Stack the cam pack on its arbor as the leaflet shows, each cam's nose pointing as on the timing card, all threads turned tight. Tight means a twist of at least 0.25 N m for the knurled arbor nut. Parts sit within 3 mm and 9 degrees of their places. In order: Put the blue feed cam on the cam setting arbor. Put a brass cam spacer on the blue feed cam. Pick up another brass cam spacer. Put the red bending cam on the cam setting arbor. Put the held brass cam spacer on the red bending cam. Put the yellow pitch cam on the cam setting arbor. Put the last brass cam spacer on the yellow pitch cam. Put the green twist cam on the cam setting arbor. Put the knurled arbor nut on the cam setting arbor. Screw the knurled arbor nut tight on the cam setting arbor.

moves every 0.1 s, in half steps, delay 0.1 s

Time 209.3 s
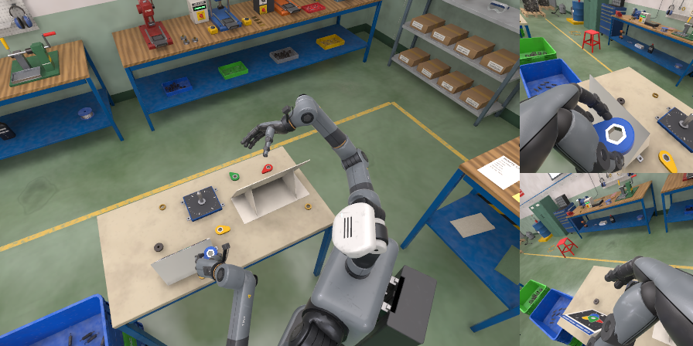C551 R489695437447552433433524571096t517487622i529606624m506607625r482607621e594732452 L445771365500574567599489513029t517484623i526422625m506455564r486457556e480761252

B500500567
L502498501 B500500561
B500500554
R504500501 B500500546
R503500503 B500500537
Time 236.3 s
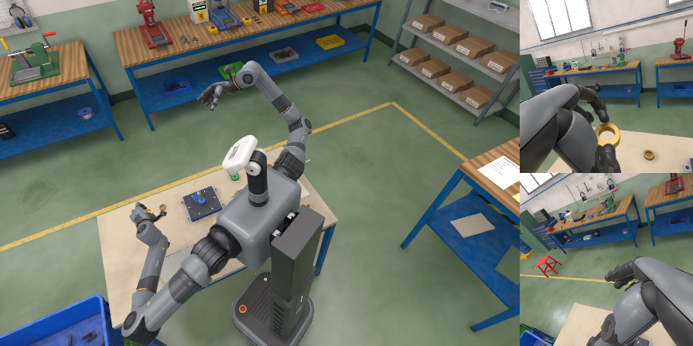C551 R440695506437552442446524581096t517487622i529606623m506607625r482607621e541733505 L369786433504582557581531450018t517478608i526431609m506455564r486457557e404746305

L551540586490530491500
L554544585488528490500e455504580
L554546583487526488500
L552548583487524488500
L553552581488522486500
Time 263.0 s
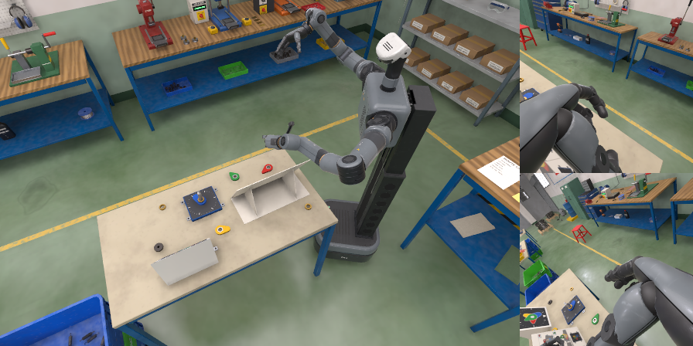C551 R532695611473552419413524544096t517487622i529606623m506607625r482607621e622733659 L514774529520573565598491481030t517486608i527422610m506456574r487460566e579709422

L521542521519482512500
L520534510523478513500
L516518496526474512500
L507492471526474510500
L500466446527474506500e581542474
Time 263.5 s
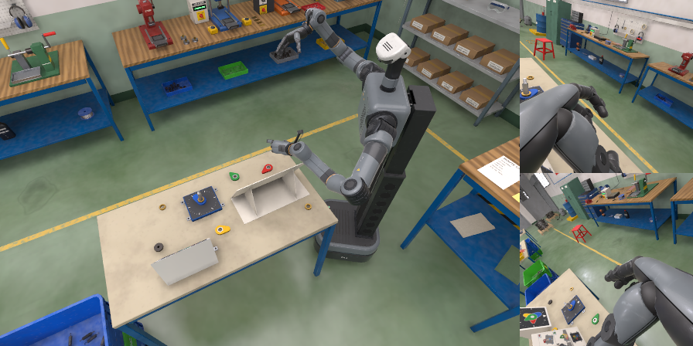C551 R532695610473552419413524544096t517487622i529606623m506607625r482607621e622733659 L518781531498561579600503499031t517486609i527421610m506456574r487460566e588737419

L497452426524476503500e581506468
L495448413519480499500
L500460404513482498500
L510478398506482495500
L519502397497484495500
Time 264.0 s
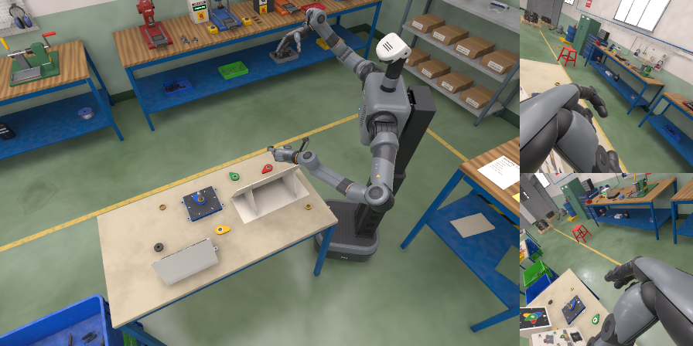C551 R532695610473552419413524544096t517487622i529606623m506607625r482607621e621733659 L517770509481547586598503520031t517486609i527421610m506456574r487460566e610737410

L524522401493484496500
L527538404489484495500
L530546409485486493500
L532554416483488493500
L532560420483488495500
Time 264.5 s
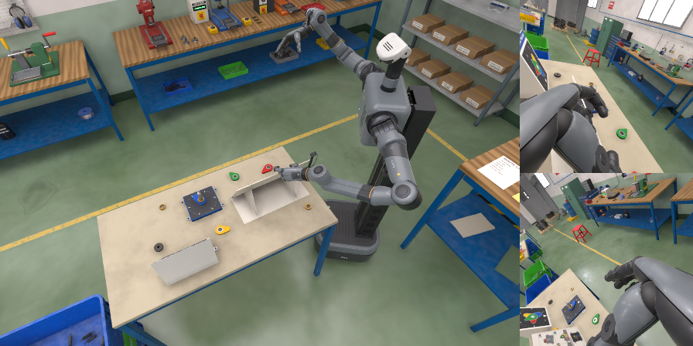C551 R532695610473552419413524544096t517487622i529606623m506607625r482607621e621733659 L524778482472557578594500534031t517486609i527421610m506456574r487460566e631730407

L536566423481488494500
L539568426481488494500
L540572435481488492500
L544578444481490492500e535508508
L547582456480492490500e526514510
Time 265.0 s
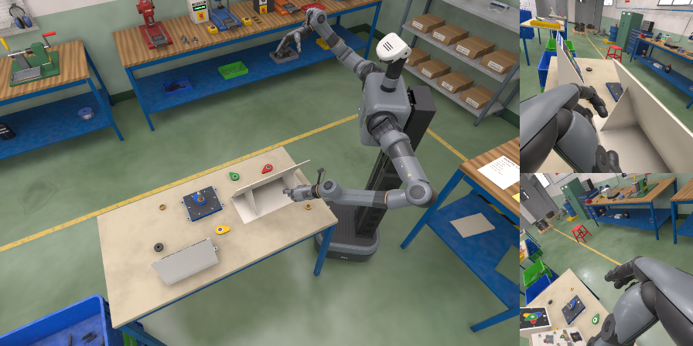C551 R532695610473552419413524544096t517487622i529606623m506607625r482607621e621733659 L535800461468572562589502545031t517486609i527421610m506456574r487460566e647731410

L548586466480492490500e526524512
L551588484483492488500e521530513
L554590502484494489500e515534513
L554588522487496488500
L553582539489498486500
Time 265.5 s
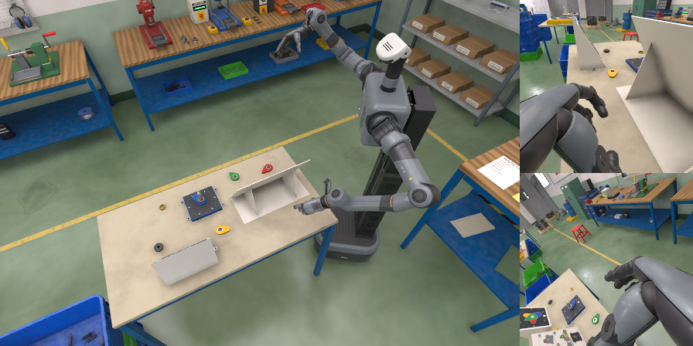C551 R532695610473552419413524544096t517487622i529606623m506607625r482607621e621733659 L548822457472583549587500550031t517486609i527421610m506456574r487460566e652738413

L550574549491500487500
L545566551495500488500
L536554546497500491500e492536512
L526540537496502493500e488524507
L516524522497502495500e494516507
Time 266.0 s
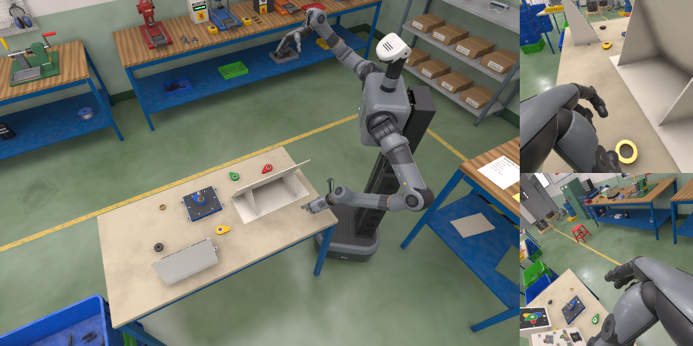C551 R532695610473552419413524544096t517487622i529606623m506607625r482607621e621733659 L560840470480588543586495550031t517486609i527421610m506456574r487460566e653749417

hold
hold
hold
L491514508
L485530514
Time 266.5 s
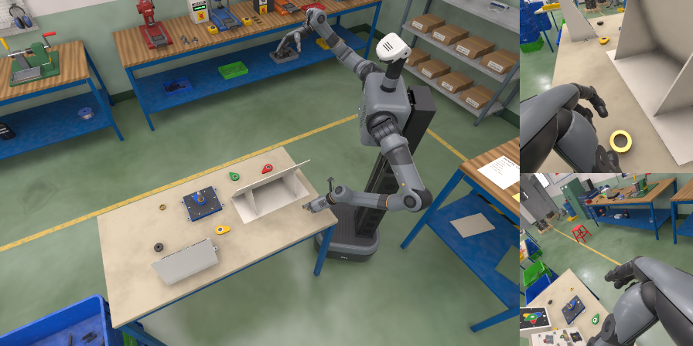C551 R532695610473552419413524544096t517487622i529606623m506607625r482607621e622733659 L561843472482588543586494550031t517486609i527421610m506456574r487460566e652751418

L485536516
L488534513
L493530508
L496526505
L499526502e497516511
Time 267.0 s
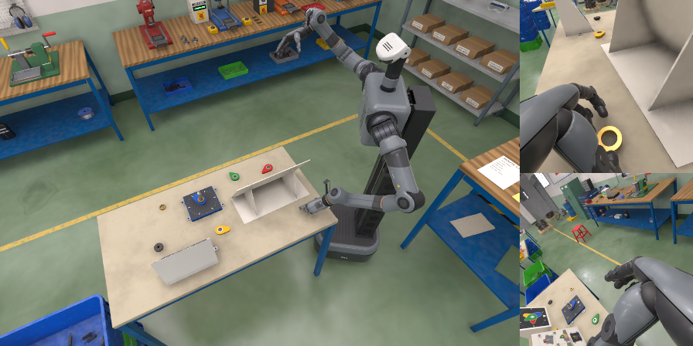C551 R532695610473552419413524544096t517487622i529606623m506607625r482607621e621733659 L558852475482588543586494550031t517486609i527421610m506456574r487460566e650762423

L500524500e497514510
L500514500e498508506
hold
hold
Li500499501
Lt500497499i500502499
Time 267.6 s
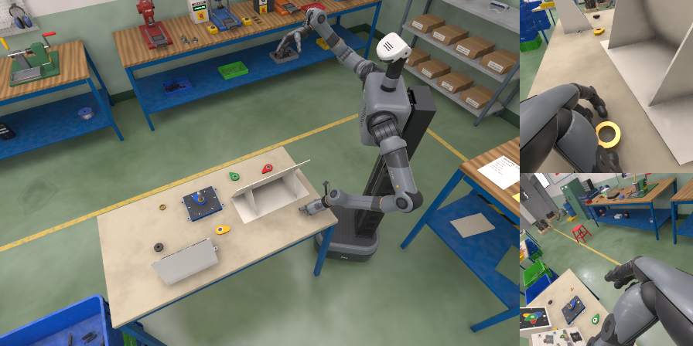C551 R533695610473552419413524544096t517487622i529606623m506607625r482607621e622733659 L558855475481588543586494550030t518486609i527422610m506456574r487460566e649763424

Lt500495499i500505499
hold
Lt499495500i499505500
Lt499496500i499505500
Lt499498500
Lt499502500i499505500
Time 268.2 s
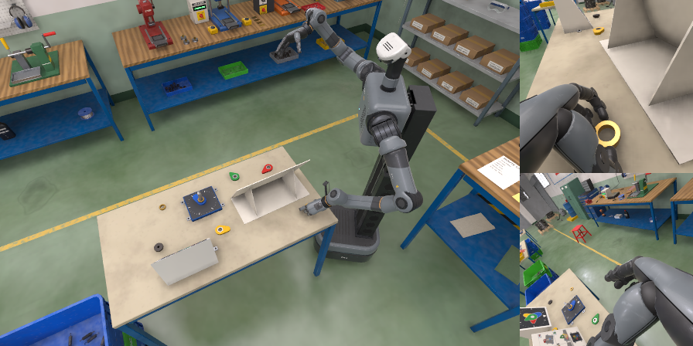C551 R533695610473552419413524544096t517487622i529606623m506607625r482607621e622733659 L558855476482588543586494550022t518481607i526428609m506456574r487460566e649763424

Lt499502500i500500501
Lt500498500i500502500
Lt500494500i500503499m500500497r500500497
Lt500493499i500505498
Lm500500497r500500497
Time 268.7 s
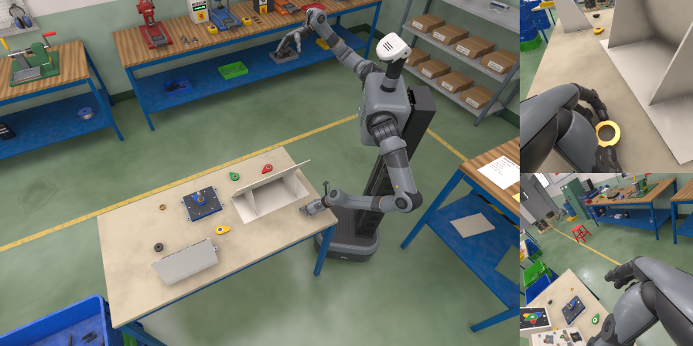C551 R532695610473552419413524544096t517487622i529606623m506607625r482607621e622733659 L558855476482588543586494550020t518480607i526431609m506456574r487459566e649763424

Lt500493499i500507498m500500497r500500497
Lm500500497r500500497
Lm500500497
L501502498m500500497r500500497
L499492498
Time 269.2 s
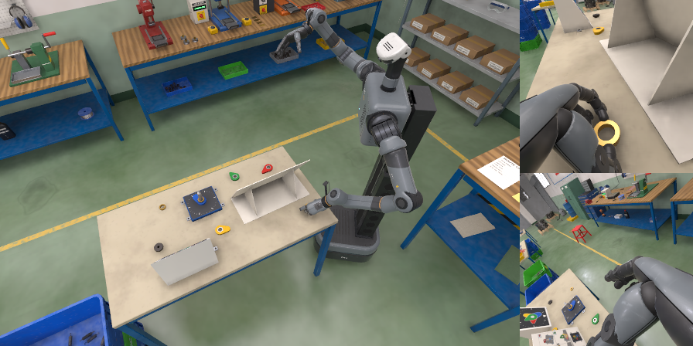C551 R533695610473552419413524544096t517487622i529606623m506607625r482607621e622733659 L558855476482588543586493550018t518478607i526431609m506456569r487459561e649763424

L499480498m500500497r500499497
L500464500t501496499m500500497
L500452500t501498499i500505498
L490432497500496500500i500504499r500499500e486458469
L478418491502494501500m500500501r500499501e476450463
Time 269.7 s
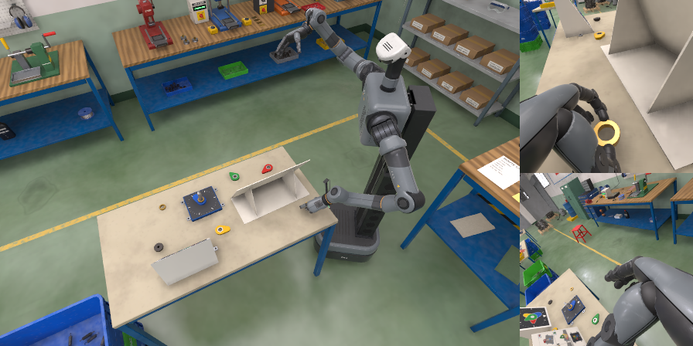C551 R532695610473552419413524544096t517487622i529606623m506607625r482607621e621733659 L558848475482588543586493550018t517478608i526431609m506456565r487459557e649759421

L455418484502488499500
L438422477502484499500i500505498
L430424475502482499500t501497499i500506498m500499500r500500499
L428424474502480499500t501496499i500507497m500499499e448468480
L428424474501480498500t501495499e445468481
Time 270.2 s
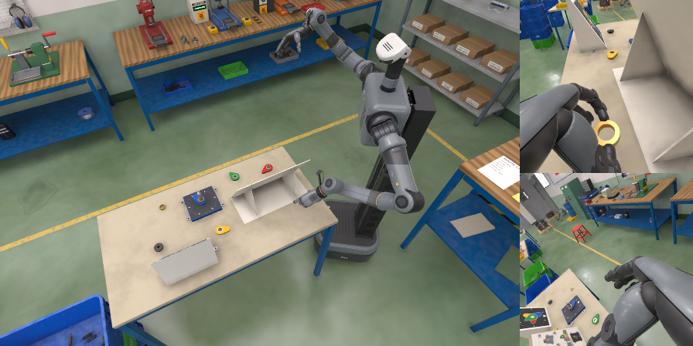C551 R532695610473552419413524544096t517487622i529606623m506607625r482607621e621733659 L545827470477588543580492560018t517478608i526430609m506456565r487458558e640748413

L428424474501482498500i500508497m500500499e448472486
L430424477502482499500t501494498m500500499e448476491
L429422479502482499500r500499499e448476493
L429420485501482498500e445482496
L429418493500484500500e441488501
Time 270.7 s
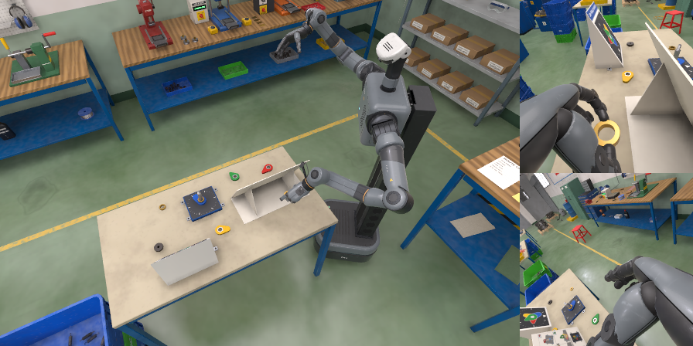C551 R532695610473552419413524544096t517487622i529606623m506607625r482607621e622733659 L525806464471587540568489573018t517478608i526431609m506455564r486458557e626740409

L430418498500486500500e440492505
L430420502502486499500e437494508
L434422518502490499500
L441424537
L457432560501504498500
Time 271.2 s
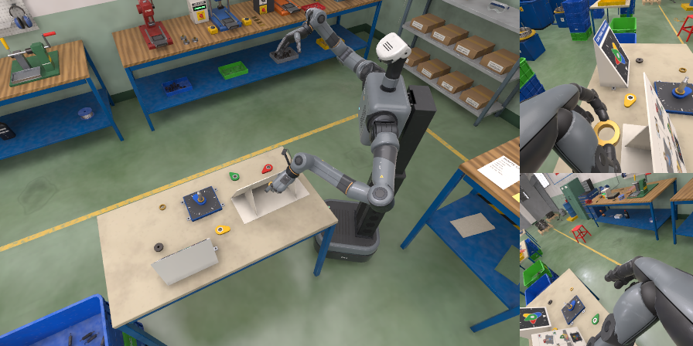C551 R532695610473552419413524544096t517487622i529606623m506607625r482607621e622733659 L505782465467586538557486581018t517478608i526431609m506455564r486457556e605739412

L472444579499512498500
L492466596498518499500
L511484603500522500500e451518529
L521496604502524501500e460522530
L523500603502524501500t501495499e458524535
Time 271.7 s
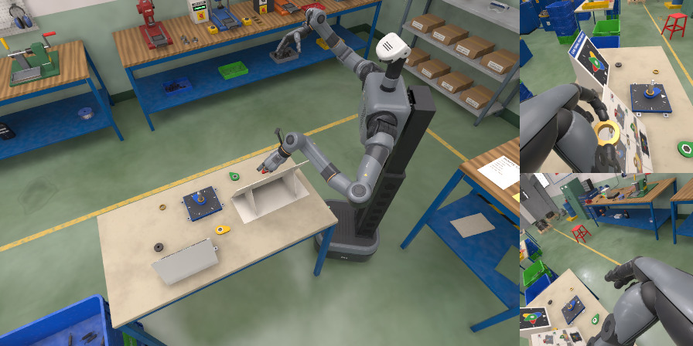C551 R532695610473552419413524544096t517487622i529606623m506607625r482607621e622732659 L501772487473587541566486573018t517478608i526431609m506455564r486457556e592743419

L523504603502522501500t501498499i499505498e456526541
L519506604501520502500t501499500i499504499m500500501r500501501e457528546
L517510603503518503500m500501502r500501502e460530551
L514512605505516506500e460532555
L508516605510510509500t501498499e465536560
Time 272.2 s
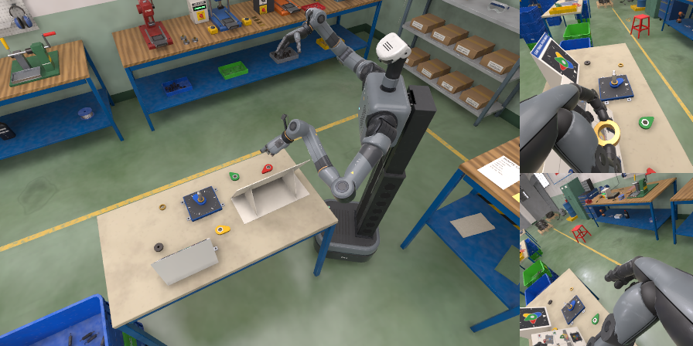C551 R532695610473552419413524544096t517487622i529606623m506607625r482607621e622732659 L506773515480586546580486559019t518478608i526430609m506455565r486458557e580751430

L494516596513504512500m500500501r500500501e471534560
L465502569517506513500e482518538
L439486536519510514500t501497499i500506498e489504516
L438478506516512511500t500496499m500500499r500500499e497494497
L451480489513510506500i499507497m500500498e501490490
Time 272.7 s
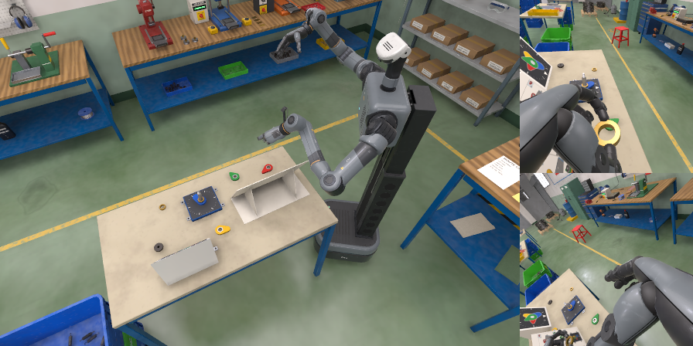C551 R532695611473552419413524544096t517487622i529606623m506607625r482607621e622733659 L498774538476577559586489549018t518478608i526430609m506456566r487458559e572756443

L472486488t500495498r500500498
Lm500499498
Lt501498499i499504498
L500498500499500502500i500504499m500500501r500500501
hold
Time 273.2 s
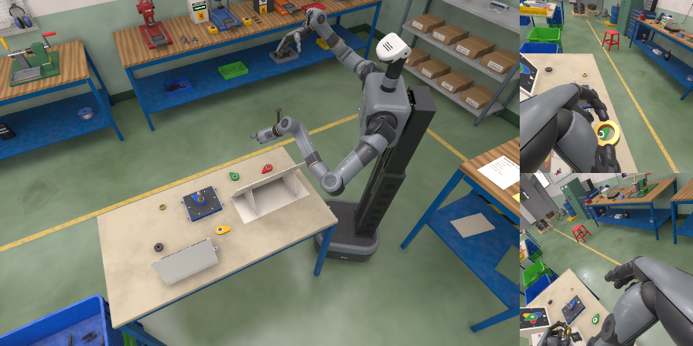C551 R532695610473552419413524544096t517487622i529606623m506607625r482607621e622733659 L494771536477574563588489546018t517478608i526431609m506455564r487458557e573755441

Lm500501502r500500502
Lm500500502
Rm500493500r500499500
Rm500467495r502480501
Rm500444474r504448488
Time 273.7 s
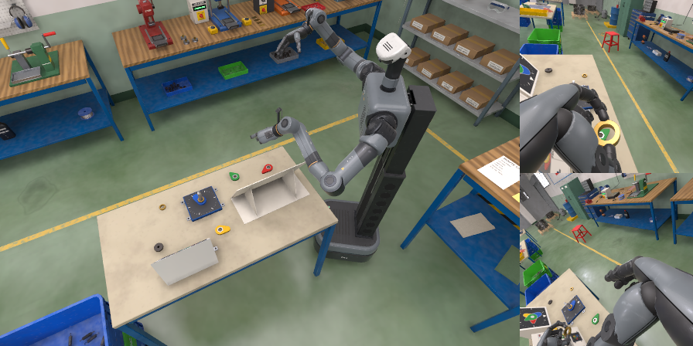C551 R532695610473552419413524544096t517487622i529606623m506606625r482607621e622733659 L493771536476574563588489546018t518478608i526430609m506455566r487458559e573755441

Ri500499500m500447458r505437459
Rm500470460r503456448
Rm500490477r501483459
Rm500497491
Rm500499494r500500494
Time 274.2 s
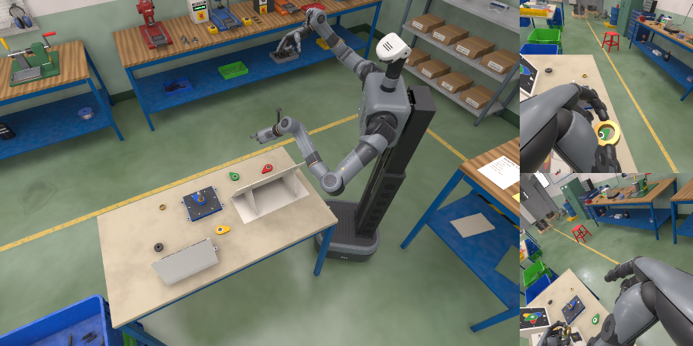C551 R532695610473552419413524544071t517487622i529605624m506544580r487540571e622733659 L493771536476574563588489546019t518478608i526430609m506455567r487458559e573755441

Rm500500496
R498500499498500499500
R497502495494502498500
R492506491489504497500
R487512488481506492500
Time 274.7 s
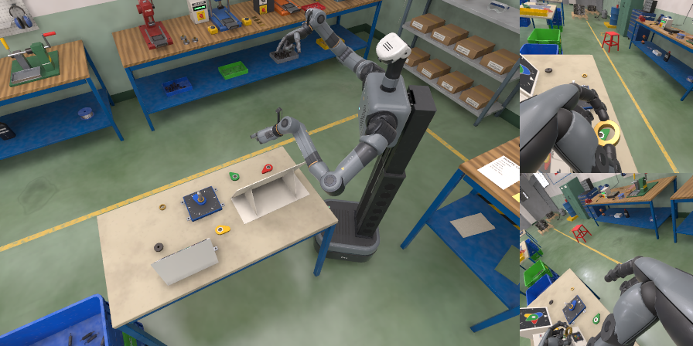C551 R532695610473549417414526544071t517487622i529605624m506544575r487540567e621734659 L493771536476574563588489546019t518478608i526430609m506455567r487458559e573755441

R482516484474508490500e501510498
R479520481468510488500
R478522477463510485500
R473526473456512480500e496524493
R469528472449516476500e500522494
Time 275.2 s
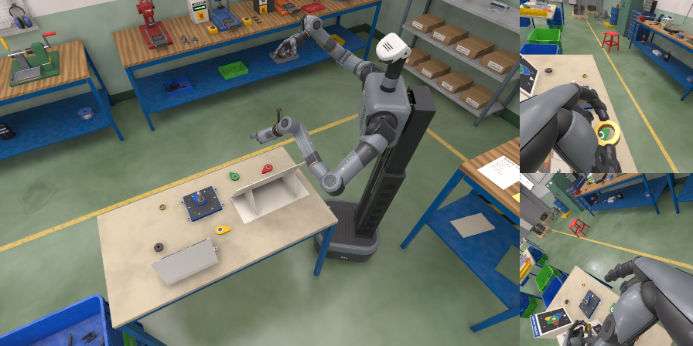C551 R527699605471531409421545541071t517487622i529605624m506544575r487540567e620737657 L493771536476574563588489546019t518478608i526430609m506455567r487458559e573755441

R469534470444516473500e497532489
R468538467438518469500e498536487
R469542465434518463500e502534488
R469546465431520458500e500538485
R469552465426520453500e501542482
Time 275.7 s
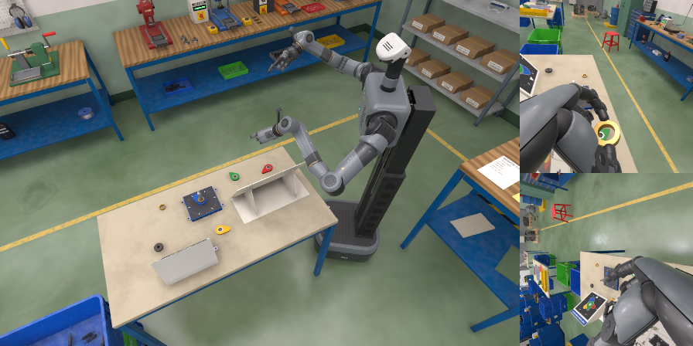C551 R517708596457486411447584512071t517487622i529605624m506544575r487540567e620748654 L493771536476574563588489546019t518478608i526430609m506455567r487458559e573755441

R471558464421520449500e504544480
R474564463419520444500e506544479
R476568461416518439500e505544476
R481572459413518434500e508544475
R486576456412516432500e510544474
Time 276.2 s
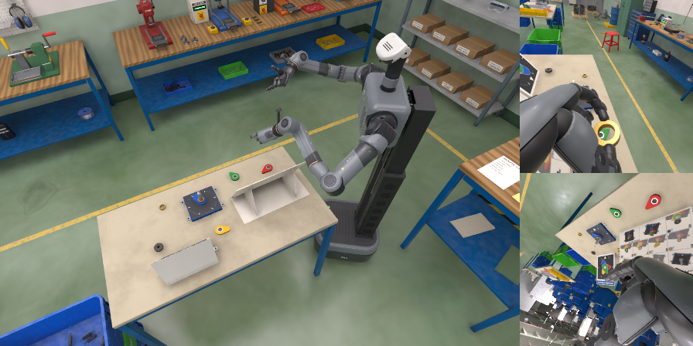C551 R508724587426460445492585449071t517487622i529605624m506544575r487540567e621760648 L493771536476574563588489546019t518478608i526430609m506455567r487458559e573755441

R491580453413516430500e513544471
R493580454409516427500e514544469
R491578460404516425500e510544466
R481578471396520423500e509542463
R470582481392524422500e506540460
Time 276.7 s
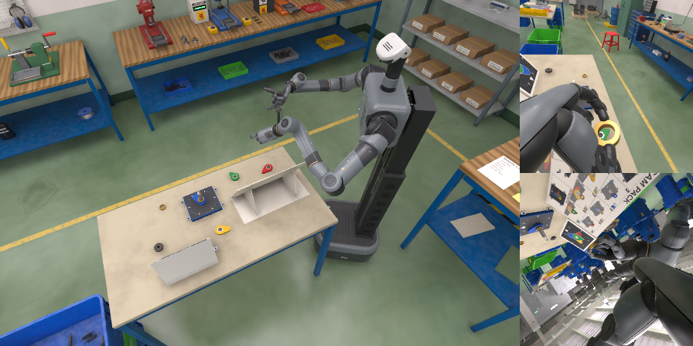C551 R504747576402492485515509401071t517487622i529605624m506544575r487540567e624771639 L494771536476574563588489546019t518478608i526430609m506455567r487458559e573755441

R470590483391528423500
R475596480393528424500
R484598476397528427500
R491602474402530431500
R494606473406534432500e505528456
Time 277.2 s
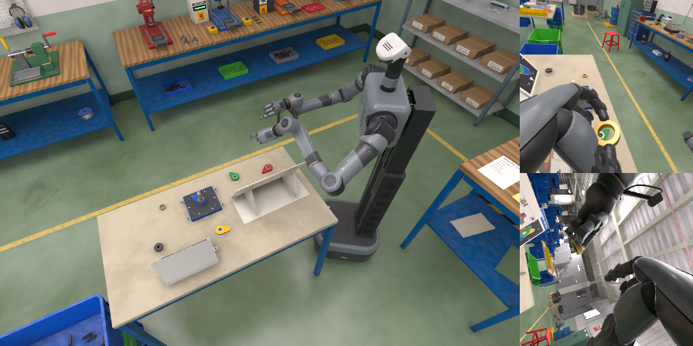C551 R497772572412546489471430435071t517487622i529605624m506544575r487540567e625779629 L493771536476574563588489546019t518478608i526430609m506455567r487458559e573755441

R494612477411538434500e499522460
R497618482419542436500e498520460
R503624482427544438500e498520458
R512618483434546441500e496516459
R518610480445544446500e496512465
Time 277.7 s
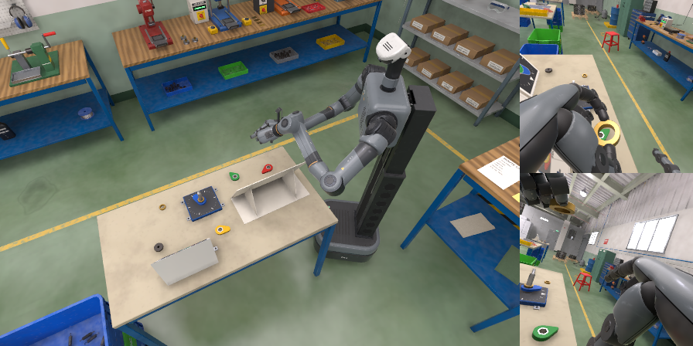C551 R498804565443574464419444515071t517487622i529605624m506544575r487540567e625786617 L493771536476574563588489546019t518478608i526430609m506455567r487458559e573755441

R525598478456540453500e495510469
R527586479464536460500e496508472
R529572481471530464500e497506476
R526558483478524470500e498504480
R521544485485518479500e498504485
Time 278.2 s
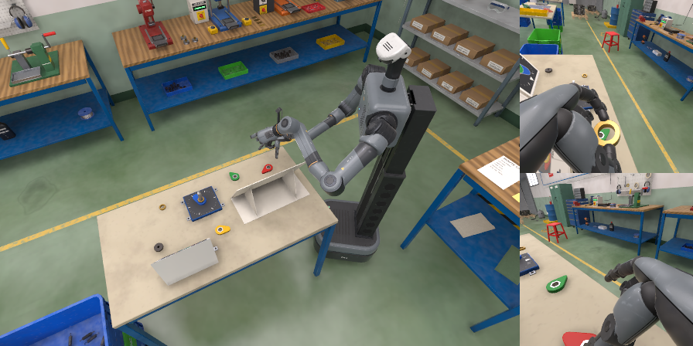C551 R505830559459576450419496559071t517487622i529605624m506544575r487540567e624788609 L493771536476574563588489546019t518478608i526430609m506455567r487458559e573755441

R515528492492514485500e497502491
R510514495496508493500
R503504497499502498500
hold
hold
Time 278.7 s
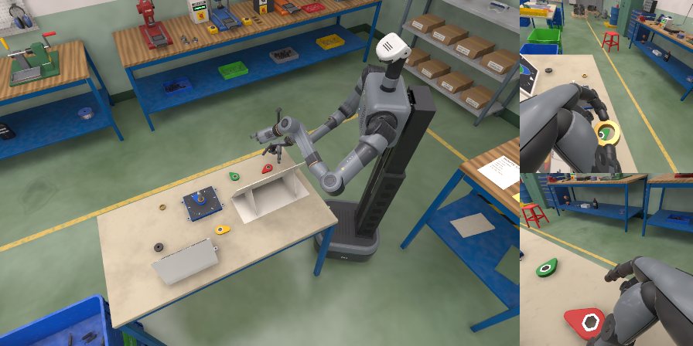C551 R509838556463577448427510567071t517487622i529605624m506544575r487540567e624789606 L493771536476574563588489546019t518478608i526430609m506455567r487458559e573755441

R499502498i500499501
R493518489t500506502i499489502
R487532481t500511502i498483502
R489524486t500512501
R495508494t500512500i499490499
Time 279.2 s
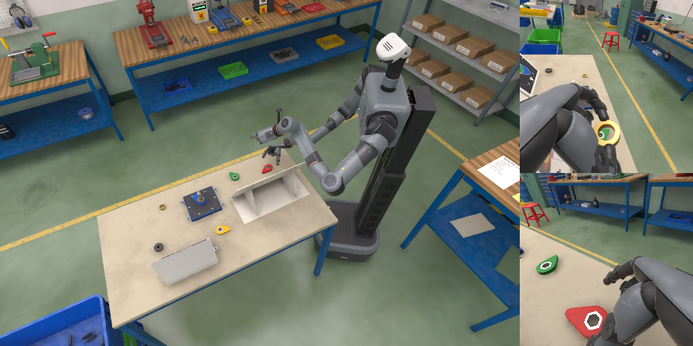C551 R507842554463577448427510567056t517495624i528592626m506544575r487540567e622789602 L493771536476574563588489546019t518478608i526430609m506455567r487458559e573755441

R500500500498498499500t500510499i500498499
R501502498t500505500i500498500
R494518492t500503500i500497500
R486536483t500502500i500499500e472494488
R488538484e468490497
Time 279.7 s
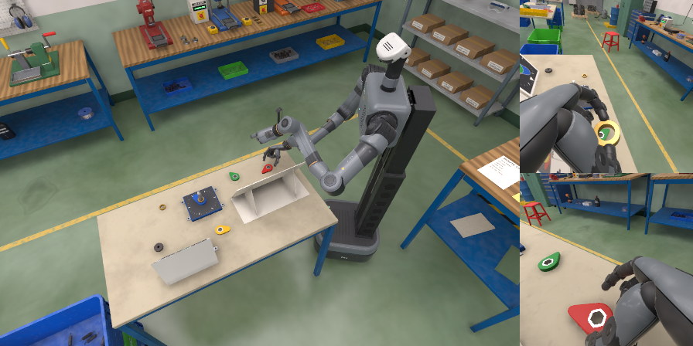C551 R506844553464577447426511566043t517505623i527586625m506544575r487540567e621789601 L494771536476574563588489546019t518478608i526430609m506455567r487458559e573755441

R493534494i500501500e480494496
R498530499
R500526500
R502516501
R504512501501500498500
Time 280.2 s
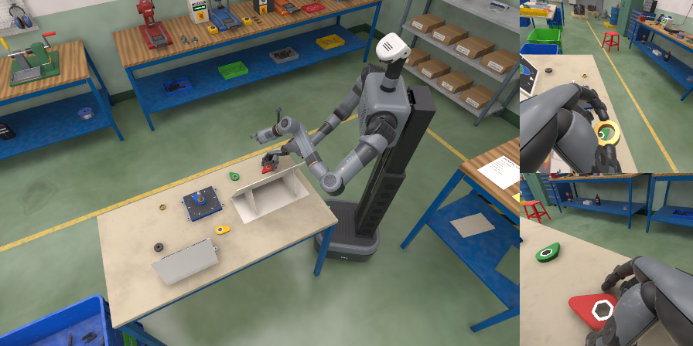C551 R504852551463576447426511566040t517507623i527585625m506544575r487540567e616788599 L494771536476574563588489546019t518478608i526430609m506455567r487458559e573755441

R501512502
hold
Rt500502500i500497500
Rt500504500i500494500
hold
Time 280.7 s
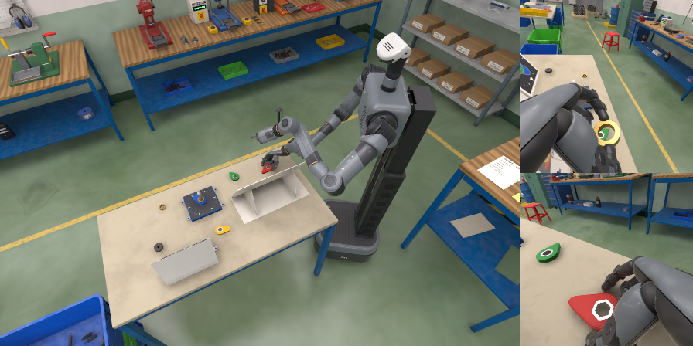C551 R504852551463576447426510566040t517507623i527585625m506544575r487540567e616788599 L494771536476574563588489546019t518478608i526430609m506455567r487458559e573755441

Rt499504500
Rt499499500
Rt500499500
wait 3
Ri500499500
Rt500505500i499494500m500500499r500500499
Rt500513499i499487499m500500497r500500497
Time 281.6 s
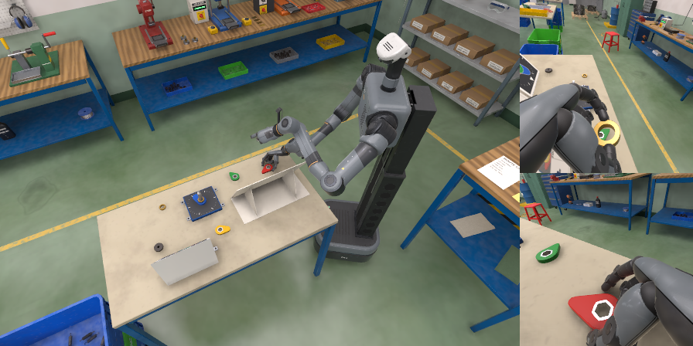C551 R504852551462576447426509566038t517509623i527585625m506544575r487540567e616788599 L494771536476574563588489546019t518478608i526430609m506455567r487458559e573755441

Rt501519498i498479498
Rt501517498m500500497r500500497
Rt501518498i498480497m500500497r500500497
Rt501518497m500500497r500500497
Rt501519497i498480496m500500497r500500497
Ri498479496m500500497r500500497
